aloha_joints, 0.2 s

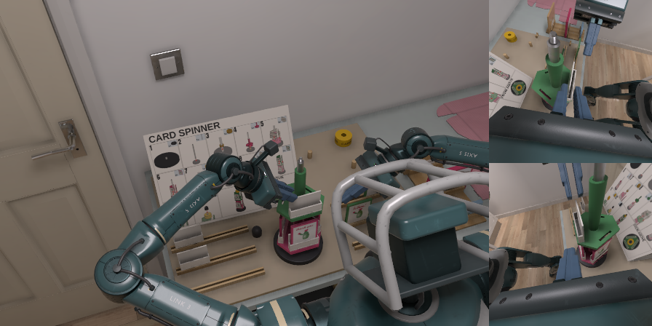R joints 94 59 -83 122 -56 52 -35, 376 -63 262, -1 79 -61, 100 1 0, 0. L joints 111 53 -95 113 -49 57 -37, 408 69 293, 1 -71 -70, -100 0 -1, 13. Torso joints 360. Base. Camera -299 335 1202, 67 -15 -73, -29 -96 -6
[1.932, 0.928, -1.663, 1.967, -0.862, 0.993, -0.646, 0.12, 1.636, 1.027, -1.454, 2.124, -0.976, 0.902, -0.613, 0.00, 0.360, 0.000, 0.000, 0.000]

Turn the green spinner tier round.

[1.919, 1.044, -1.682, 1.944, -0.819, 1.070, -0.781, 0.12, 1.652, 0.965, -1.479, 2.136, -1.033, 0.891, -0.558, 0.00, 0.360, 0.000, 0.000, 0.000]
